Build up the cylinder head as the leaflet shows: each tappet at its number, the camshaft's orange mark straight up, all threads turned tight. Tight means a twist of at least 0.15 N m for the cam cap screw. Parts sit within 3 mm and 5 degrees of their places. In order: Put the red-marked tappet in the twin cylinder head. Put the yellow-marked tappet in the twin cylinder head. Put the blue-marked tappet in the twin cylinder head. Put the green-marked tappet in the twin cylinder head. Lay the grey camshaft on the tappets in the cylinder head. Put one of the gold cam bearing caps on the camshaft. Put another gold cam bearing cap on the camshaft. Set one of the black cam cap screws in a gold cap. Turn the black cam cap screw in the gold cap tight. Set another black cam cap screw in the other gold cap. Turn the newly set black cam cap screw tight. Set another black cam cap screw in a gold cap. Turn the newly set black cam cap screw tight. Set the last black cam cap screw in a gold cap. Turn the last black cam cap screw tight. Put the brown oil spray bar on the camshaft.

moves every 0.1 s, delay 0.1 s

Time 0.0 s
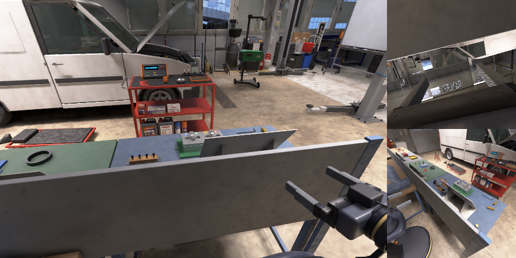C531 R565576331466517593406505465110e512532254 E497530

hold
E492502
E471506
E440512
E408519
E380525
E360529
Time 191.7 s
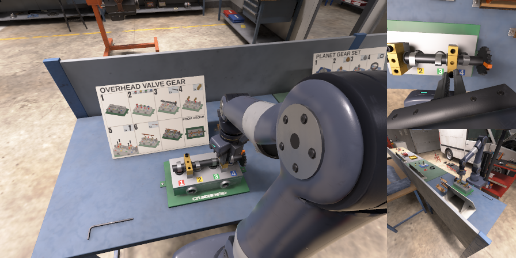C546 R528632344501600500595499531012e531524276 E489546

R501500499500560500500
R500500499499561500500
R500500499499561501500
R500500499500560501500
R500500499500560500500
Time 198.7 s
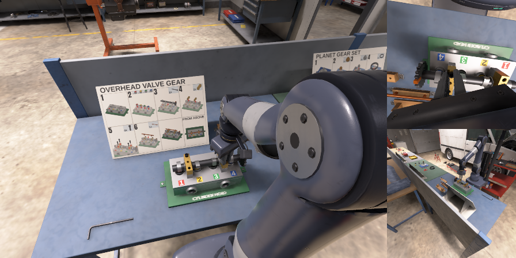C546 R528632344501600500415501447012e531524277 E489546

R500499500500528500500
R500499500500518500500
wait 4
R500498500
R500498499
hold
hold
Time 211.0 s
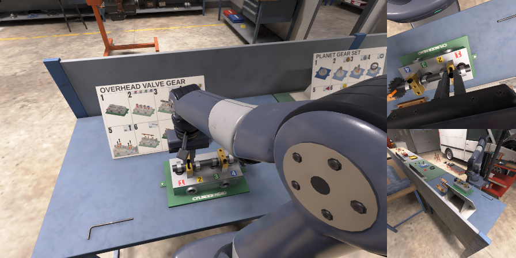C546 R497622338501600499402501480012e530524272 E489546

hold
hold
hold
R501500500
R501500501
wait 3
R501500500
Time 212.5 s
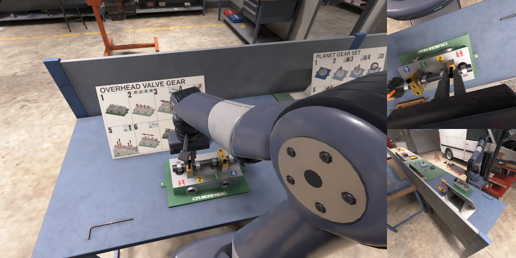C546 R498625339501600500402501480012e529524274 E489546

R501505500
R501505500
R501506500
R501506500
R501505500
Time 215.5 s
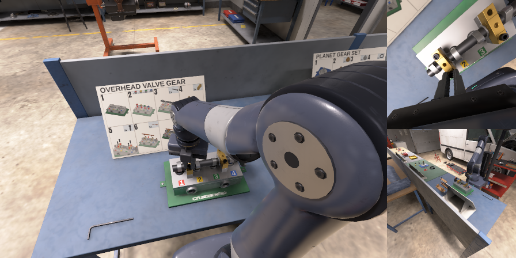C546 R498631339501600500596499473012e527524277 E489546

R502500500500560500500
R502500500500561500500
R502500500500561500500
R502500500501560500500
R502500500501559500500
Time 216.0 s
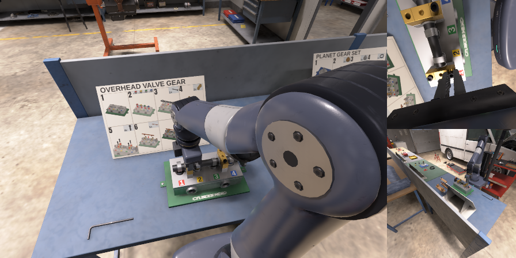C546 R498631339501600500516500401012e527524277 E489546

R502500500500551500510
R502500500500511500507
R501500500500465500500
R500499499500445500500
R500499500500440500500
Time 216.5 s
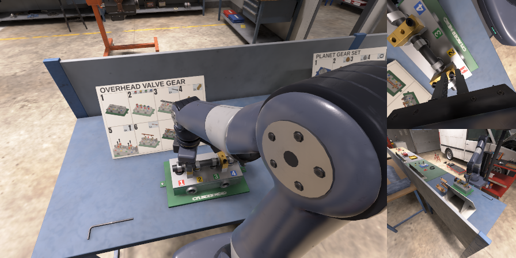C546 R498631339501600500509500400019e527524277 E489546

R500499500500438500500
R501500500500440500500
R501500500500440500500
R501500500500440500500
R500499500500440500500
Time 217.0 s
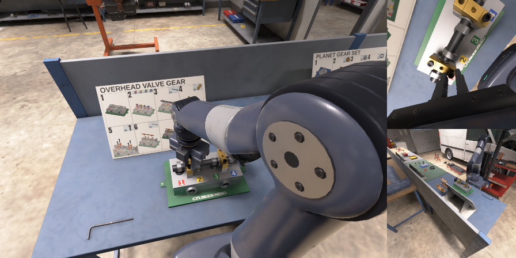C546 R498631339501600500594499466019e527524277 E489546

R500499500500440500500
R501499500500439500500
R501500500500441500500
R501500500500440500500
R500500499500440500500
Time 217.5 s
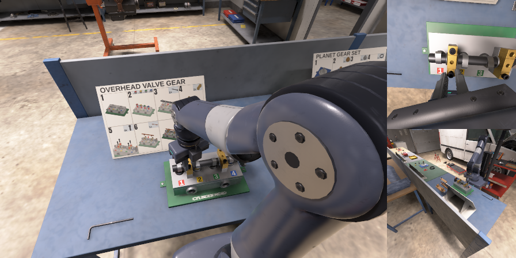C546 R498631339501600500571499570019e527524277 E489546

R500499499501440500500
R501499500501439500500
R501500500500439499500
R501500500500439499500
R500499500500440500500
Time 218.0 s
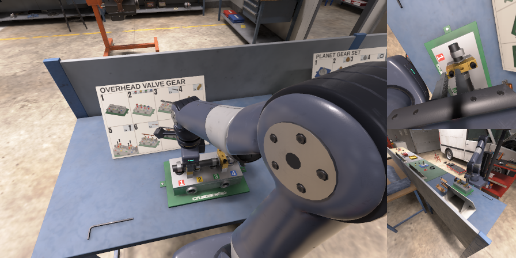C546 R498631339501600500478500597019e528524277 E489546

R501499500500441500500
R501500500500440500500
R501500500500440500500
R500499500500439500500
R500499500500444500500
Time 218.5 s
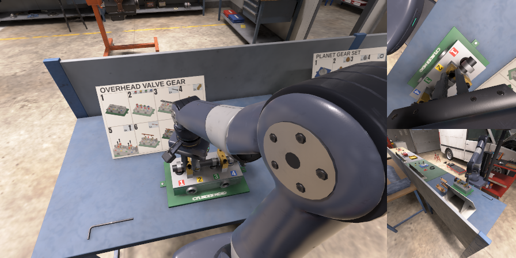C546 R498631339501600500403501523019e528524277 E489546

R501500500500464500500
R501500500500487500500
hold
hold
R501500500500525500481
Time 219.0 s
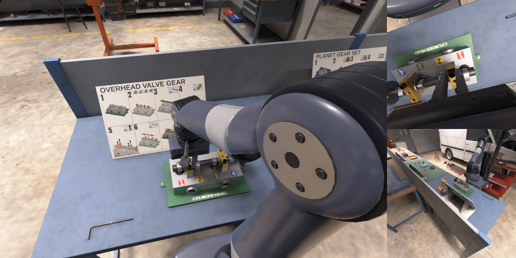C546 R498631339501600500402501480019e528524277 E489546

R501500500500550500500
R500500500500560500500
R501500499500560500500
R501500499500561500500
R501500499500560500500
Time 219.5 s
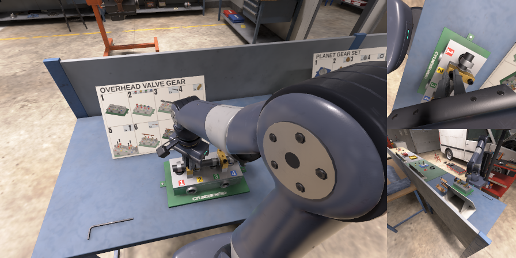C546 R498631339501600500424501566011e528524277 E489546

R501500499500561500500
R501500500500559500500
R501500500500560500500
R501500500500561500500
R501500500500560500500
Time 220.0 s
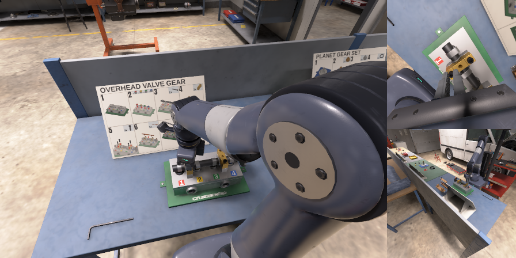C546 R498631339501600500538499593011e528524277 E489546

R501500500500560500500
R501500500501559500500
R501500500501560500500
R501500500500560501500
R501500500500560501500
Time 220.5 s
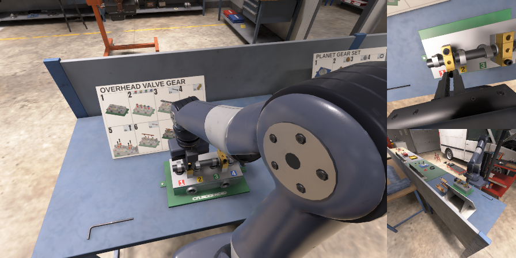C546 R498631339501600500600499507011e528524277 E489546

R501500500500561500500
R502500500500559500500
R502500500500560500500
R502500500500560500500
R502500500500560500500
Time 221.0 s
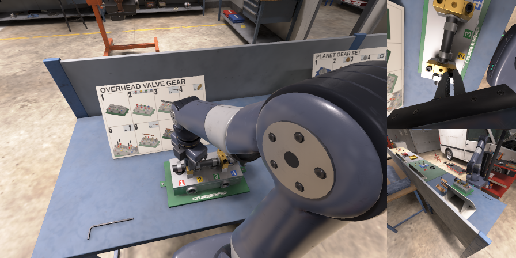C546 R498631339501600500558499418011e528524277 E489546

R502500500500560500500
R502500500500559500500
R502500500500553500510
R502500500500510500508
R501499500500465500500
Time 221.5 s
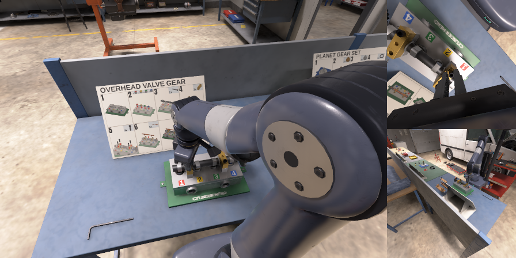C546 R498631339501600500464500407018e527524277 E489546

R500499500500444500500
R501500500500440500500
R501500499500439500500
R501500499500439500500
R500500500500440500500
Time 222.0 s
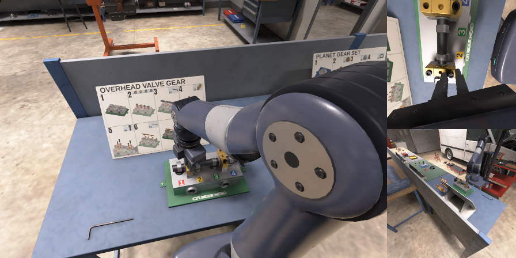C546 R498631339501600500562499422019e527524277 E489546

R500500500500440500500
R500499500500439500500
R501499500500439500500
R501500500500440500500
R501500500500440500500
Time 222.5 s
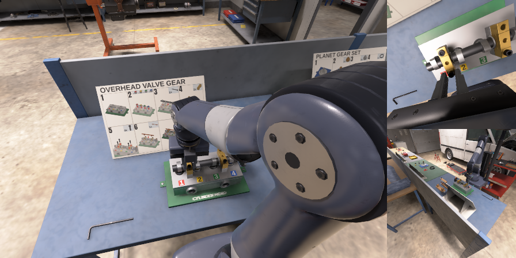C546 R498631339501600500594499533019e528524277 E489546

R501500500500441500500
R501500500500440500500
R500500500500439500500
R500499500500441500500
R501499500501441500500
